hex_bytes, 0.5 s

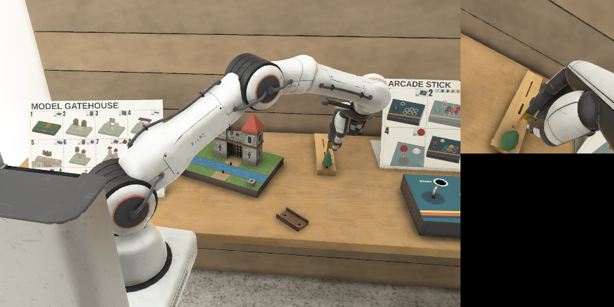R 337 697 1182, -14 99 7, 16 -4 99, 0, tips 21 56 176, 33 75 177, 8 75 177, -14 61 80, -31 59 72. Base. Camera 794, -1 53 85, 100 1 0

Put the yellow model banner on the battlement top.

819805773800800800FFF800800800800800800800800800800800800800800800800800800
